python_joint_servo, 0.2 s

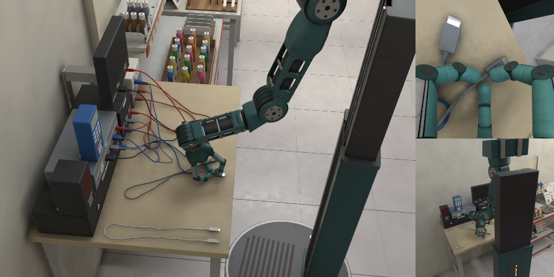R joints -23 10 66 -30 -91 -106, 320 67 3, -45 -3 -89, -52 83 23, 15, tips 0 -15 135, 14 8 136, -13 8 135. Torso joints 840. Base. Camera 69 1140 1220, 18 -70 -69, -97 -26 1
arm.servo_j([-0.404, 0.168, 1.150, -0.528, -1.585, -1.851])
arm.gripper.move(0.015)
arm.move_thumb(0.000, -0.015, 0.135)
arm.move_index(0.014, 0.008, 0.136)
arm.move_middle(-0.013, 0.008, 0.135)
torso.move(0.840)
base.move(0.000, 0.000, 0.000)

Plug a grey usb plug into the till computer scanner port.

arm.servo_j([-0.404, 0.178, 1.110, -0.529, -1.567, -1.840])
arm.gripper.move(0.007)
arm.move_thumb(0.000, -0.012, 0.136)
arm.move_index(0.010, 0.006, 0.136)
arm.move_middle(-0.010, 0.006, 0.136)
torso.move(0.839)
